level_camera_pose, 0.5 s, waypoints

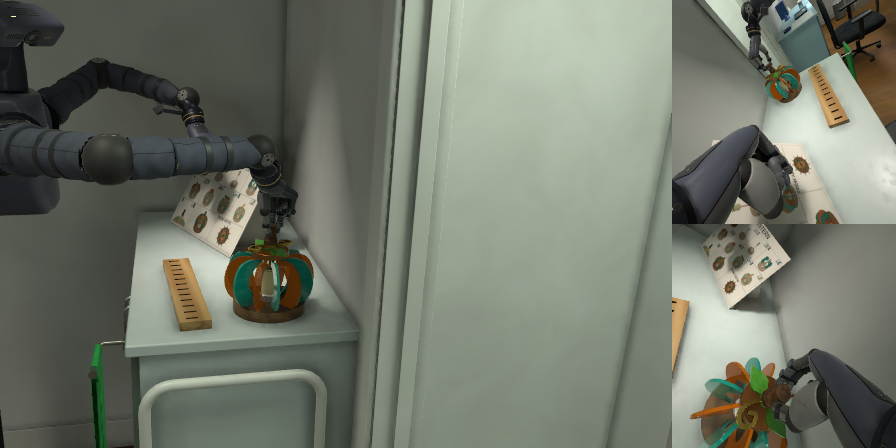R -128 442 1432, 0 100 -1, 33 1 95, 18, tips 14 29 124, 24 63 125, 6 62 124, -10 40 60, -21 39 54. L -385 410 1880, 0 100 0, -61 0 79, 0, tips 21 -44 80, 17 -48 125, 6 -43 74, -10 -40 66, -22 -39 59. Base. Camera 1592, 1 28 96, 100 -5 0
R468610608500600499533501595018t500500500i500500500m500500500r500500500l500500500 L404603720500600500439500579000t500500500i500500500m500500500r500500500l500500500 B500500500

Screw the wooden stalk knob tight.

R468610608500600500590500544003t503519494i498490497m500492497r499502497l500501498 Lt501499501r501500501
